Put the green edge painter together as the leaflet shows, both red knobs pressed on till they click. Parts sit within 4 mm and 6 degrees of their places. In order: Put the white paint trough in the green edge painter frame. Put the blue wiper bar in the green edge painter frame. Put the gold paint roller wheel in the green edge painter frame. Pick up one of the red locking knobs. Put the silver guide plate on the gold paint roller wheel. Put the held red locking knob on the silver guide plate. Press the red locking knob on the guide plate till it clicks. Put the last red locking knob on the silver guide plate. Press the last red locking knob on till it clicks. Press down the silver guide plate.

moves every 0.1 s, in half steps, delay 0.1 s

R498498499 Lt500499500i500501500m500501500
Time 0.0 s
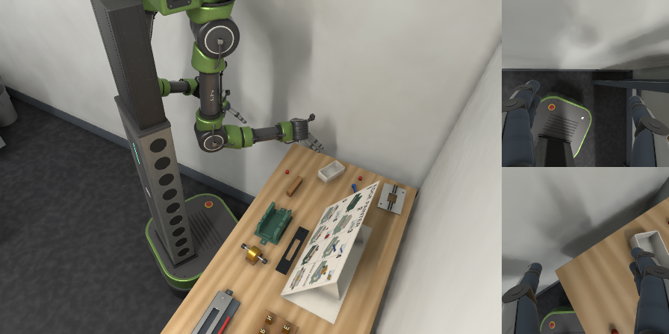C548 R567777552550579536553505415126t500425646i512574647m488574647e467717492 L481798609544589510576469443126t500575645i512426647m488426647e391709562

R501498496499504502500 L501486498502498501500t500491500i500509500m500509500
R505496491500512506500 L502466494506496500500t500488500i500512500m500512500
R512492485498522510500 L504446489516494502500t500489500i500511500m500511500
R518490481499530515500 L506432485526490503500t500489500i500511500m500511500
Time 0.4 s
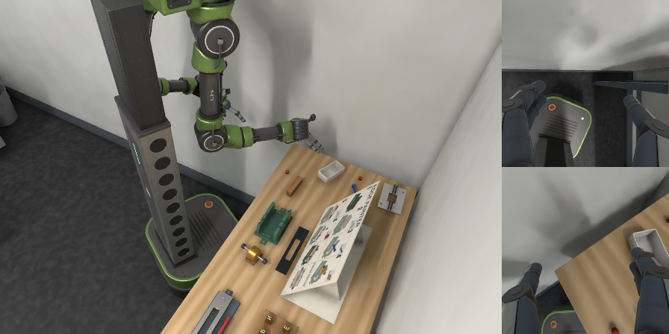C548 R568776551549581533548506412126t500425646i512574647m488574647e467717492 L482794608543589513578471444109t500564646i512438647m488438647e387708562

R522488476500536517500 L495418492533486502500t500489500i500511500m500511500
R522488474499540519500 L476404506537486497500t500489500i500511500m500511500
R523490472499542519500 L460396522541486494500t500489500i500511500m500511500
R526490471501542520500 L448394530543486492500t500489500i500511500m500511500
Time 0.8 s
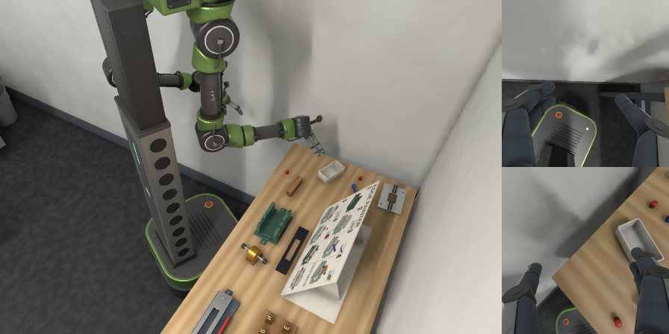C548 R572775546546586522526510404126t500425646i512574647m488574647e469717492 L479779609541585535582483445082t500550646i512451647m488451647e370701566

R525492473502540518500 L448400532541488494500t500489500i500511500m500511500
R522494474503536516500 L451408529538488495500t500489500i500511500m500511500
R519498477501532515500 L455416528534490493500t500489500i500512500m500512500
R518500479501530513500 L461426526530490494500t500488500i500512500m500512500e441456544
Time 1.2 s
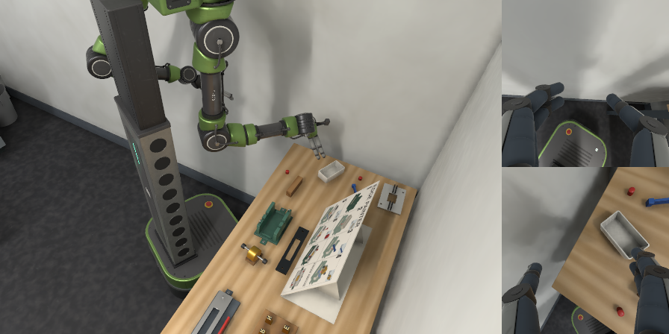C548 R575774541541590513504513401126t500425646i512574647m488574647e471717493 L470763615540573555585493448055t500537646i512464647m488464647e356692570

R518500481501528513500 L464434527527492495500t500496499i500503499m500503499e451462540
R517500483501526513500 L468440524525492494500t500483495i500513497m500513497e456466544
R518502481501528513500 L470444523523494496500t500496499i500503499m500503499e464468540
R522502476503534516500 L471450521521494495500t500483495i500514497m500514497e468470541
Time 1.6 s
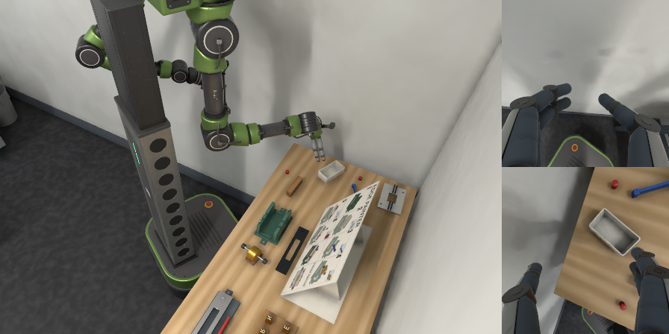C548 R578774539536593508489513402126t500425646i512574647m488574647e473717494 L465753618539564566587497451033t500524644i512474645m488474645e350687575

R523504472504538518500 L479460518517494495500t500503502i500500501m500500501e477478534
R526504471503540520500 L487478512511496498500t500491498i500507499m500507499e488488521
R527504472503542520500 L495490507t500508503i500495502m500495502
R528504470503542520500
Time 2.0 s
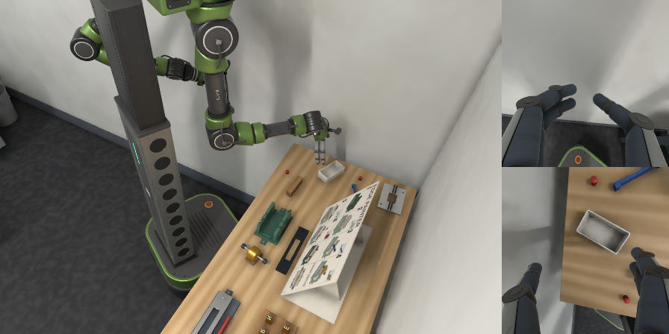C548 R582775534527596503466513407126t500425646i512574647m488574647e477717495 L462747621539558572588499453021t500518643i512480645m488480645e345683582

R526506469503542520500
R526504471503542520500
R526502471504542518500
R526502471503542520500
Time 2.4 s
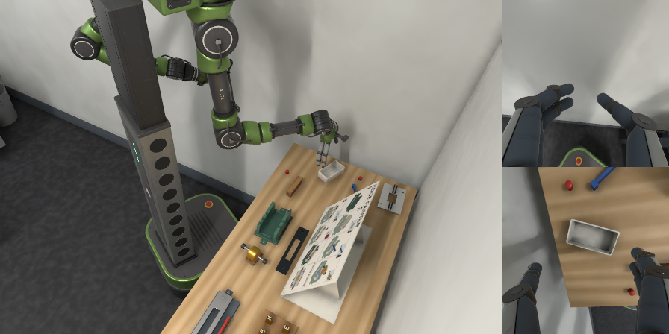C548 R586776529515599500443509418126t500425646i512574647m488574647e483717496 L462747621538557572588500453034t500526645i512475647m488475647e345683583

R526500471502540518500 Le500500487
R523500472502538518500
R519508477503530516500
R513522483502522511500
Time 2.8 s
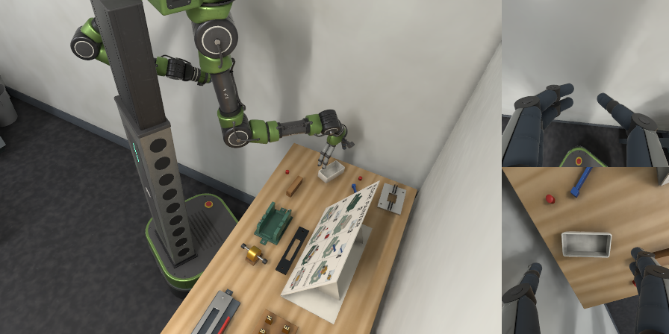C548 R591777524503600500423502436126t500425646i512574647m488574647e491716497 L462747621538557572588500453034t500526645i512475647m488475647e345683583

R507530492
R501530496 Le500500487
R501522498500502500500
R498516499
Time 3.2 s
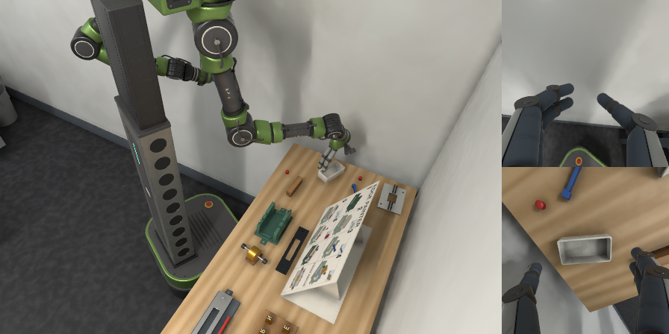C548 R592782523500600500420500440126t500425646i512574647m488574647e493715498 L462747621538557572588500453034t500526645i512475647m488475647e345683583

R500510500
hold
hold
R498500499
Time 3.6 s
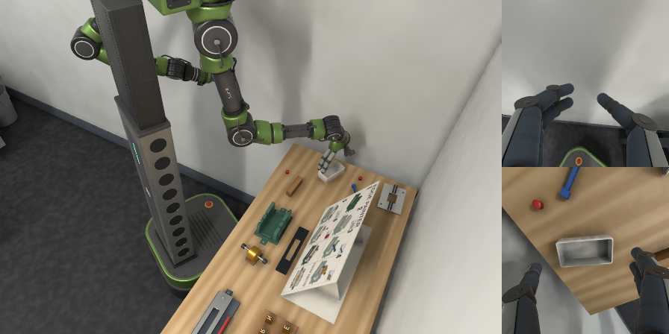C548 R592783523500600500420500440126t500425646i512574647m488574647e493715498 L462747621538557572588500453034t500526645i512475647m488475647e345683583

Le500500487
hold
hold
hold
hold
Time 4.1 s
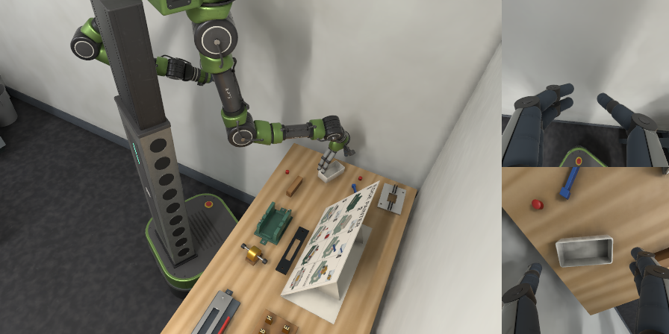C548 R592783523500600500420500440126t500425646i512574647m488574647e493715498 L462747621538557572588500453034t500526645i512475647m488475647e345683583

R498502499
R497520501
R497538501
R497550501500502500500
R497552501 Le500500487
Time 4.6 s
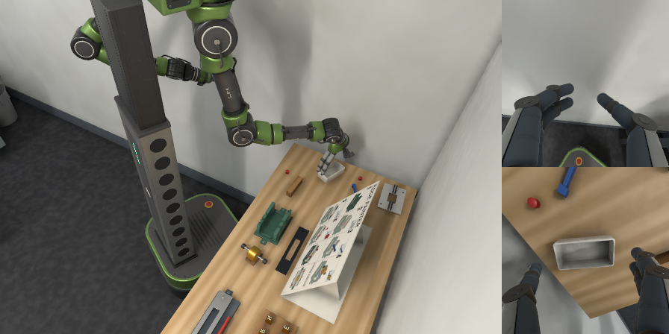C548 R591788523500600500420500440126t500425646i512574647m488574647e494715498 L462747621538557573588500453034t500526645i512475647m488475647e345683583

R497548501
R498540499t500504500i500496500m500496500
R498528499t500512500i500488500m500488500
R498518499
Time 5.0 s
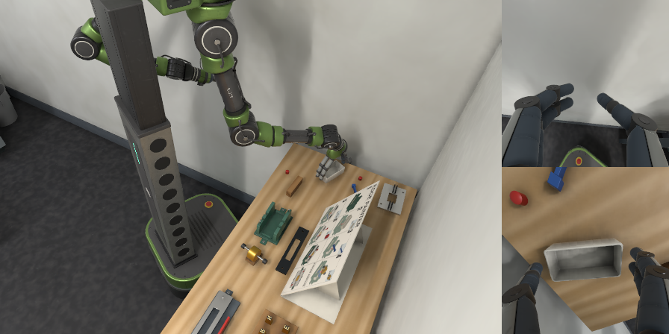C548 R591795523500600500419500441126t500428646i512571647m488571647e495715498 L462747621538557572588500453034t500526645i512475647m488475647e345683583

R500508500t500511499i500490499m500490499 Le500500487
Rt500502500i500499500m500499500
Rt500511502i500492502m500492502
Rt500521503i500484503m500484503
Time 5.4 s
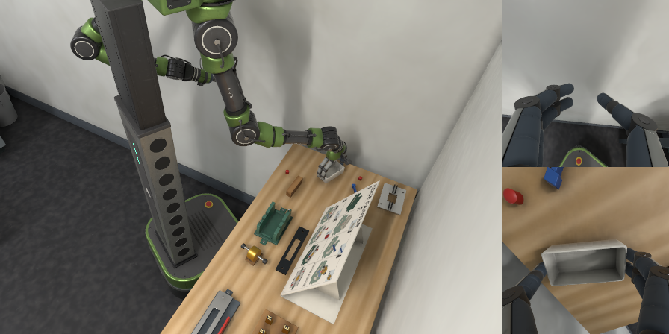C548 R591796523500600500419500441106t500438646i512561647m488561647e496715498 L462747621538557572588500453034t500526645i512475647m488475647e345683583

Rt500526502i500480502m500479502
Ri500480502
Rt500526501i500478501m500478501
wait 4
R498482499
R498462499
R497438497500498500500
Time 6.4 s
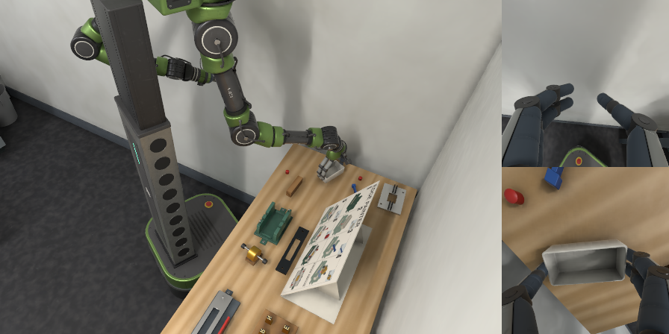C548 R591794523500600500419500441104t500440646i512561647m488561647e495715498 L462747621538557572588500453034t500526645i512475647m488475647e345683583

R491422495500496500500 Le500500489
R477410487500488500500
R461406477500480500500
R438422465500470500500
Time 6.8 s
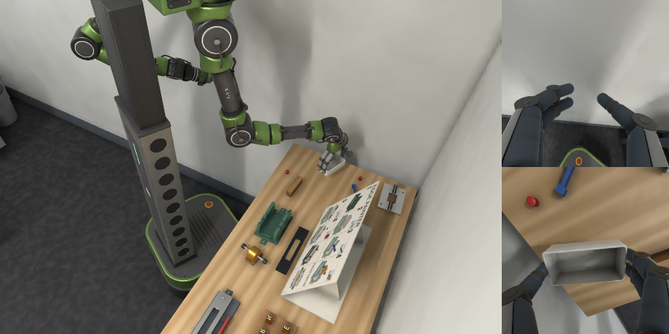C548 R589782522500600500422500437104t500440646i512561647m488561647e492716497 L462747621538557572588500453034t500526645i512475647m488475647e345683583

R418444457500466500500 Le500500489
R405472452499464502500
R406490455499466502500
R424506463500472500500
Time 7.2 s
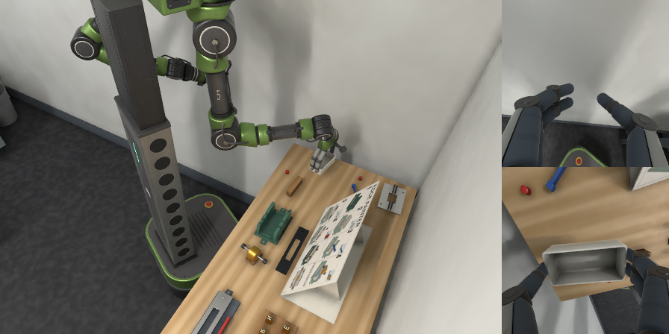C548 R574773514500600500437500422104t500440646i512561647m488561647e477717495 L462747621538557572588500453034t500526645i512475647m488475647e345683583

R446514474500480500500
R469514484500488500500 Le500500487
hold
hold
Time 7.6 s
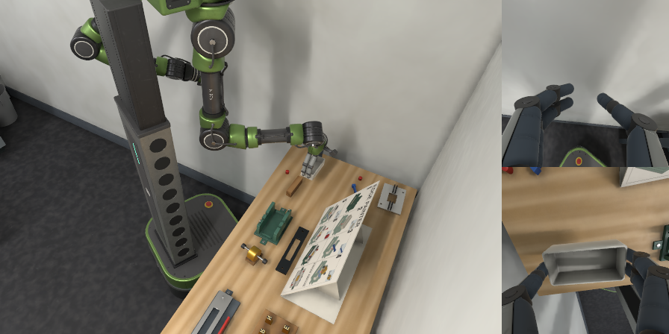C548 R567775510501600500445500416104t500440646i512561647m488561647e471717495 L462747621538557572588500453034t500526645i512475647m488475647e345683583

hold
hold
hold
B499501495
B497504482
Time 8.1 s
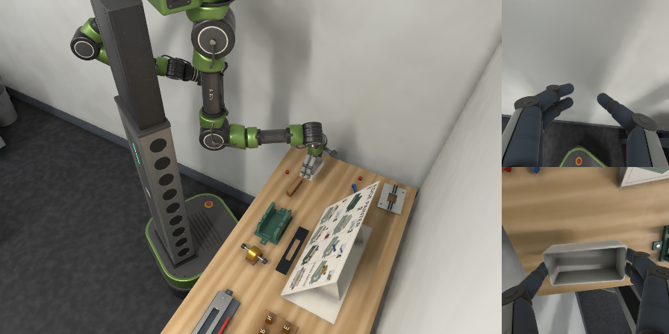C548 R567775510500600500445500417104t500440646i512561647m488561647e470717495 L462747621538557572588500453034t500526645i512475647m488475647e345683583

B494509465
B492513450
B490516441
B490516439
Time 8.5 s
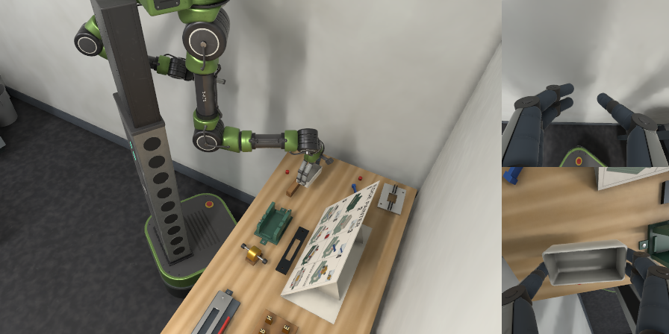C548 R559776496500600500436500424104t500440646i512561647m488561647e460717492 L468747619547557567582500443034t500526645i512475647m488475647e348683597

B490515444
B492512455
B495508470
hold
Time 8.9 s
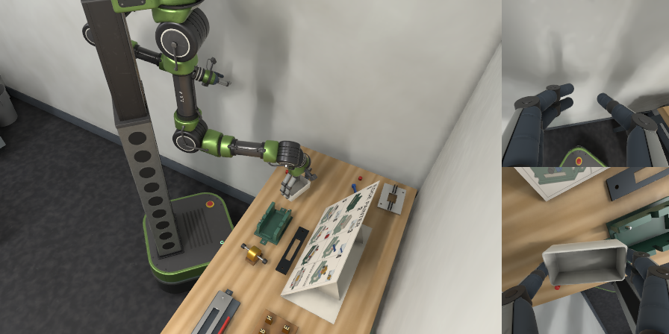C548 R545775481501600500424500434104t500440646i512561647m488561647e448717491 L474747616557557559572500431034t500526645i512475647m488475647e352683611

hold
hold
hold
hold
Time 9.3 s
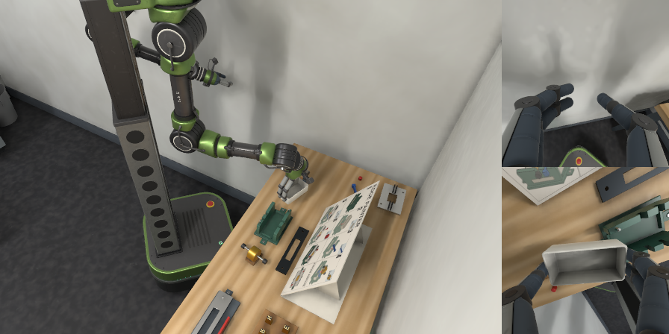C548 R545776479500600500424500435104t500440646i512561647m488561647e448717491 L475747615557557559572500430034t500526645i512475647m488475647e352683611

hold
R488488491499494497500
R477482476497488497500
R460480453496480494500
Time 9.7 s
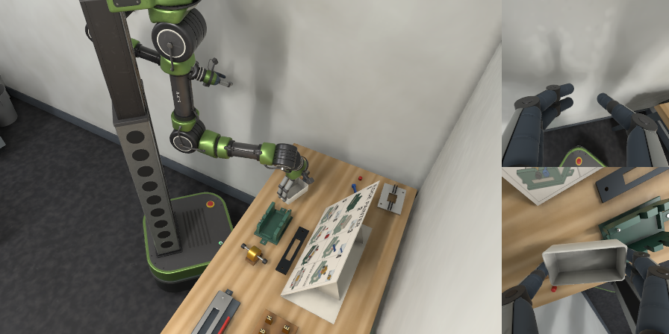C548 R544775479501600500425500434104t500440646i512561647m488561647e447717492 L475747615557557559572500430034t500526645i512475647m488475647e352683611

R446482433494472493500
R435484421492468493500
R429482416492464493500
R433480422492466493500
